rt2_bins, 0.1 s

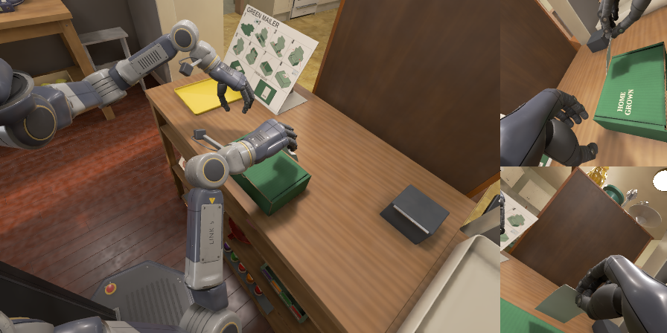R 590 45 1059, 69 15 -71, 69 15 71, 0, tips 15 44 123, 22 54 125, 4 55 125, -12 52 120, -28 53 109. L 566 257 1021, 11 -9 -99, -79 60 -14, 39, tips 15 -20 124, 21 -74 125, 4 -74 125, -12 -75 122, -27 -77 109. Base. Camera 296 -289 1485, 34 53 -77, 89 -46 7

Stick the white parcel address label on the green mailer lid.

0 127 131 128 128 128 128 255 128 128 128 128 128 128 128 128 128 128 128 128 128 128 128 128 128 128 128 128 128 150 128 128 128 128 128 128 128 128 128 128 128 128 128 128 128 128 128 128
